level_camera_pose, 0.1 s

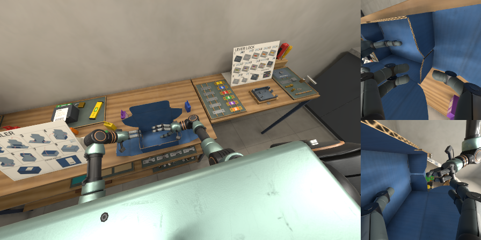R -137 695 321, -95 22 -22, -21 -98 -6, 113, tips 0 -65 146, 12 66 147, -12 66 147. L -270 688 301, 46 79 41, -85 52 -5, 41, tips 0 29 129, 12 -29 131, -12 -28 130. Base. Camera 771, 0 86 52, 100 0 0
R466674330405522478479402494113t500500500i500500500m500500500 L433672325546579541415552495041t500500500i500500500m500500500 B500500500

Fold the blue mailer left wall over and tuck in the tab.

R466676330404517476483402496126t500485495 L423673322541586530412546488047t500503500i500497500m500497500
